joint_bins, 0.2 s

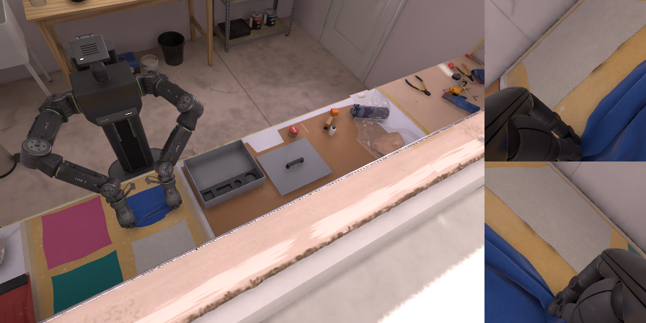R joints 104 24 -123 85 67 -44 75, 639 -89 20, 1 4 -100, 100 7 2, 0, tips 12 42 102, 18 39 104, 2 42 107, -11 38 103, -23 40 92. L joints 105 22 -125 85 66 -45 78, 636 84 19, 1 -3 -100, -100 3 -1, 0, tips 15 -37 105, 19 -47 107, 3 -36 104, -10 -38 102, -23 -39 92. Torso joints 647. Base. Camera 1249 38 1248, -47 31 -83, 45 89 7

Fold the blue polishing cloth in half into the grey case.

126 125 129 120 133 129 120 0 128 128 128 128 128 128 128 128 128 128 128 128 128 128 128 126 125 128 118 135 131 119 2 128 128 128 128 128 128 128 128 128 128 128 128 128 128 128 128 128 128 128
